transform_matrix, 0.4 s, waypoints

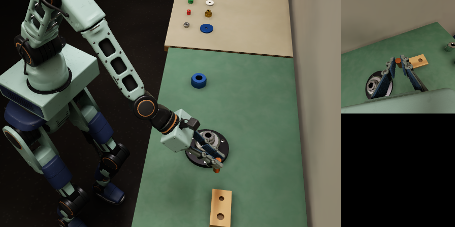R 651 28 165, 69 26 -68, 36 -93 1, 19. Camera 887 -570 1138, -35 53 -77, 84 55 0
matrix: 0.629 0.360 0.689 0.651 0.249 -0.933 0.260 0.028 0.737 0.008 -0.676 0.165; gripper: 0.019

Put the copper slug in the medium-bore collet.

matrix: 0.585 0.498 0.640 0.581 0.337 -0.867 0.366 0.116 0.738 0.001 -0.675 0.162; gripper: 0.007
